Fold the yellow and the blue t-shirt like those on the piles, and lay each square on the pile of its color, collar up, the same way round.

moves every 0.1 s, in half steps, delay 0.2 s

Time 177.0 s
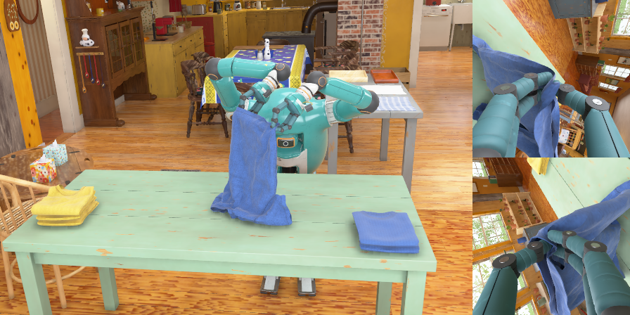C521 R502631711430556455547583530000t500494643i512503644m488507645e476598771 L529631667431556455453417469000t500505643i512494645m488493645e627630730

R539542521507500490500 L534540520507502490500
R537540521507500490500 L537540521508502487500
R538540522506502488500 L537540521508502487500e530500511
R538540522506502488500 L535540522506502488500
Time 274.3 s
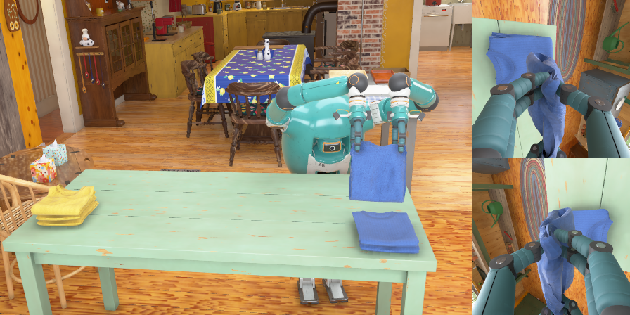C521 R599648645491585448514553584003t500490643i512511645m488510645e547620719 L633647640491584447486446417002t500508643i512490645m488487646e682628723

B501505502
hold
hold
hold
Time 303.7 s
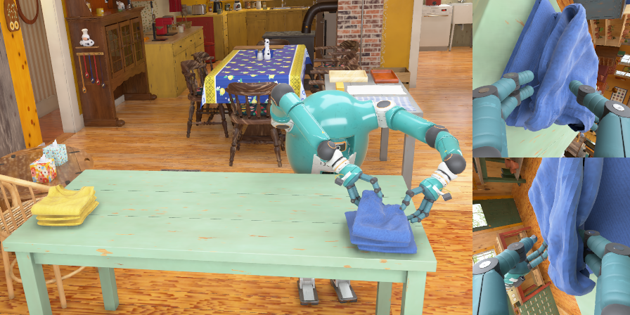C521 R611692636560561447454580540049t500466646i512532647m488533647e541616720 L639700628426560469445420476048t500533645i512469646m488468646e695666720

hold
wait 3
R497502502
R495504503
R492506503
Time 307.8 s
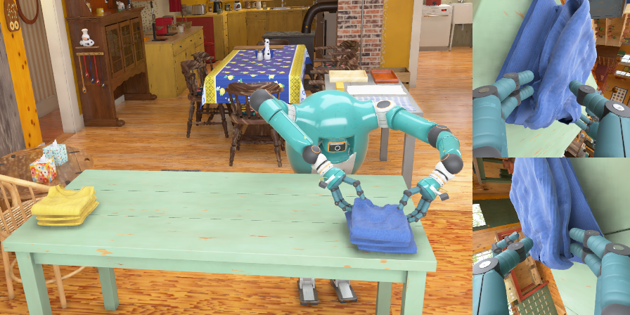C521 R599699647560560447454580539049t500466646i512532647m488533647e520622722 L637700630426560469445420476048t500533645i512469646m488468646e698666721

L491494501
L491496501
L490496503
L490496503
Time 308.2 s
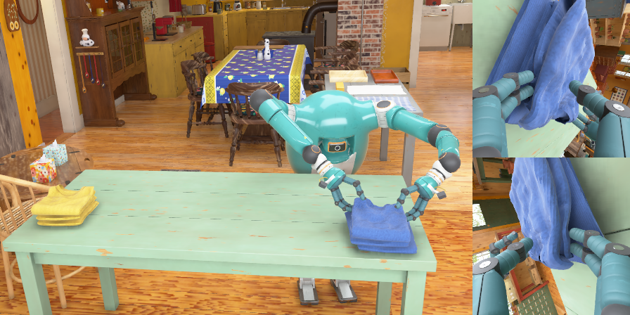C521 R599699647560560447454580539049t500466646i512532647m488533647e520622722 L635699630426560469445420476048t500533645i512469646m488468646e698665721

L491496501
L490496500
L490496500
L491498501
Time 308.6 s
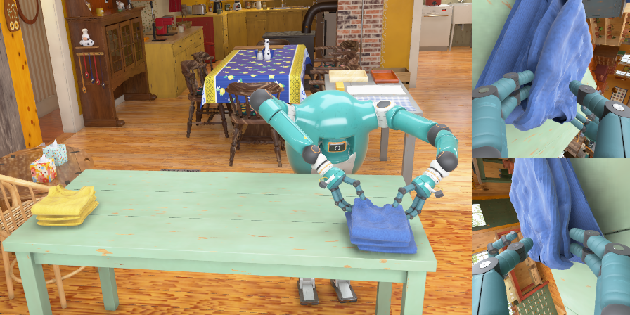C521 R599699647560560447454580539049t500466646i512532647m488533647e520622722 L633698631426560469445420476048t500533645i512469646m488468646e698665721

L492498503
L494498502
L496498501
L497500500
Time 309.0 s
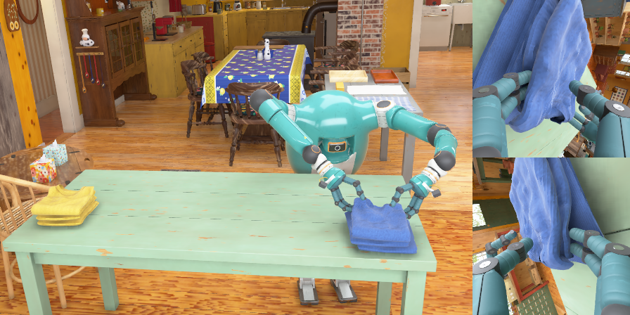C521 R599699647560560447454580539049t500466646i512532647m488533647e520622722 L631698631426560469445420476048t500533645i512469646m488468646e697665720

hold
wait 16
L500500503
hold
L501500504
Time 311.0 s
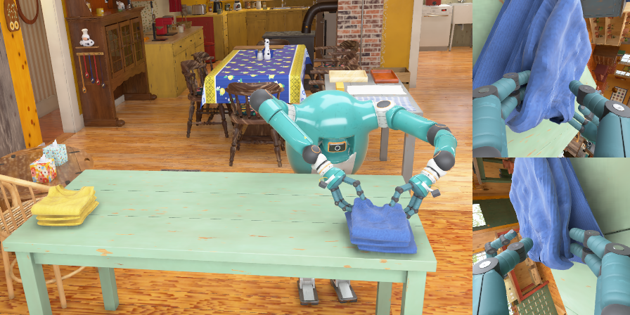C521 R599699647560560447454580539049t500466646i512532647m488533647e520622722 L631698631426560469445420476048t500533645i512469646m488468646e697664720

L501500504e507492503
L500502507
L500500507
L499500506
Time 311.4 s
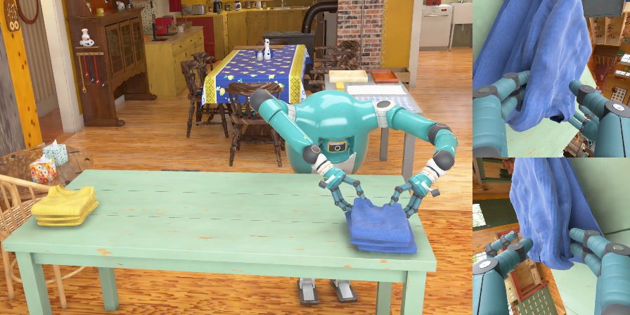C521 R599699647560560447454580539049t500466646i512532647m488533647e520622722 L631698632426560469445420476048t500533645i512469646m488468646e698664721

L499500506
L501500504
L501502504
hold
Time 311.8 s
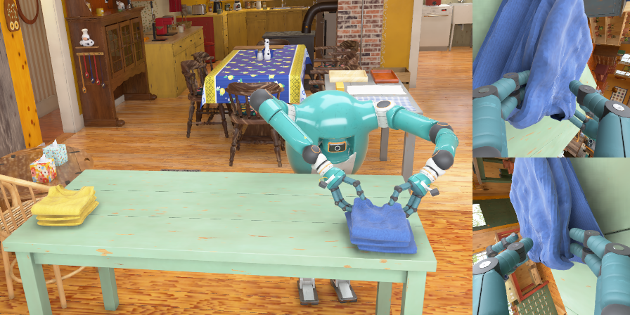C521 R599699647560560447454580539049t500466646i512532647m488533647e520622722 L630698633426560469445420476048t500533645i512469646m488468646e700663722

L498502504
L498504504
L500506503
L501506502
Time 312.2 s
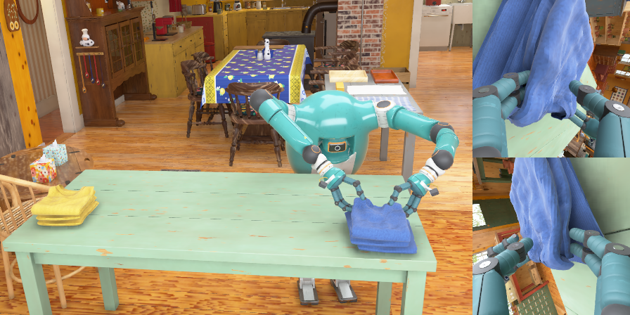C521 R599699647560560447454580539049t500466646i512532647m488533647e520622722 L630698634426560469445420476048t500533645i512469646m488468646e701663722

L500506500
L498506501
L498506501
L500506500
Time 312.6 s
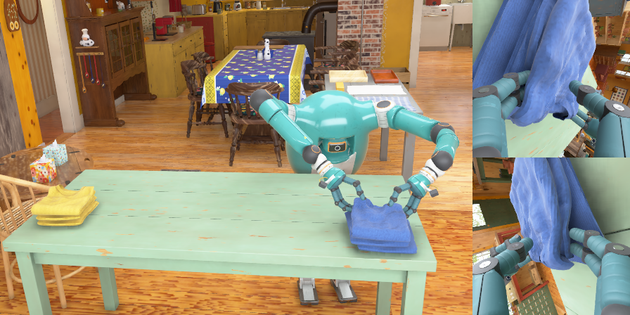C521 R599699647560560447454580539049t500466646i512532647m488533647e520622722 L630699634426560469445420476048t500533645i512469646m488468646e701664722

L500506500
L500506500
L500500500
hold
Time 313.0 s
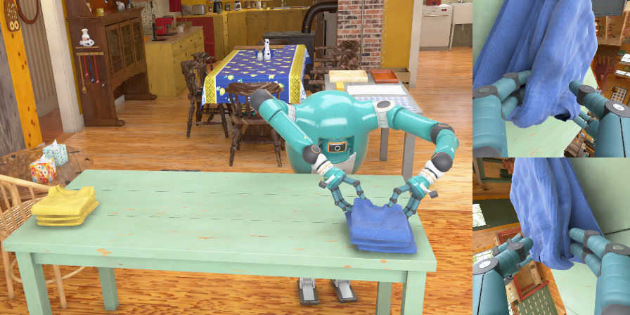C521 R599699647560560447454580539049t500466646i512532647m488533647e520622722 L630700635426560469445420476047t500533645i512469646m488469646e701665722

Li500499500m500498501
hold
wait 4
L502500503m500498500
L503500505
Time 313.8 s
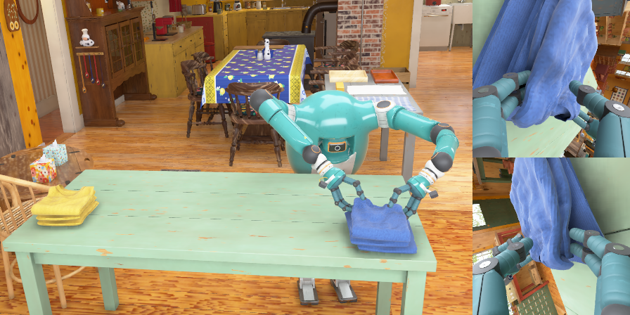C521 R599699647560560447454580539049t500466646i512532647m488533647e520622722 L630700635426560469445420476048t500533645i512468646m488469647e701665722

L505502507
L506502508
L506500508
L506500508m500497500
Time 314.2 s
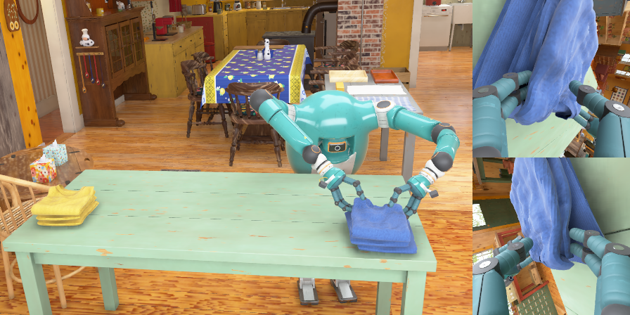C521 R599699647560560447454580539049t500466646i512532647m488533647e520622722 L631700636426560469445420476048t500533645i512468646m488468647e702665723

L504502509
L504502509
L506502508m500498501
L504500509
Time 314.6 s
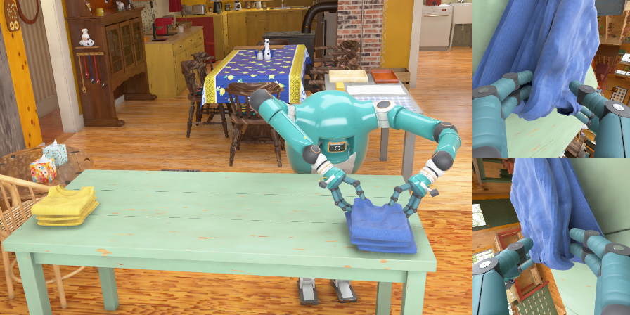C521 R599699647560560447454580539049t500466646i512532647m488533647e520622722 L632700638426560469445420476048t500533645i512468646m488468646e705664724

L504500509
L504502509
L504502509
L503500508
